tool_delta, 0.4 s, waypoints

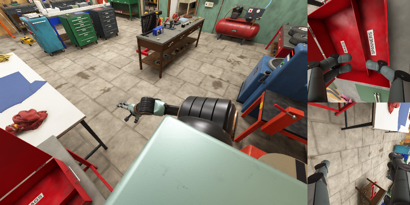R -160 573 413, -56 74 37, -62 -67 40, 126, tips 0 -75 146, 12 74 147, -12 74 147. L -471 613 -92, -31 93 20, 55 35 -76, 27, tips 0 23 130, 12 -22 131, -12 -22 131. Base. Head -57 49. Camera 1655, 0 75 66, 100 0 0

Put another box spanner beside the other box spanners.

R529419483544500500500t500500500i500500500m500500500 L500500500500500500501t500500500i500500500m500500500 B500500500 E500500
